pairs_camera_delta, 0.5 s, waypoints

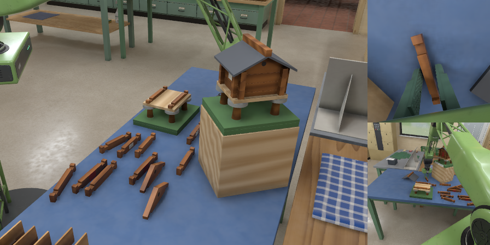R 191 43 1297, -3 87 49, 0 -49 87, 25. Base. Camera 676, 2 -87 -49

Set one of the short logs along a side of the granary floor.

position x=+0 y=+4 z=+2 rotation rx=+0.0 ry=+0.0 rz=-0.1 grip=-25 | base forward=+0 left=+0 turn_left=+0.0
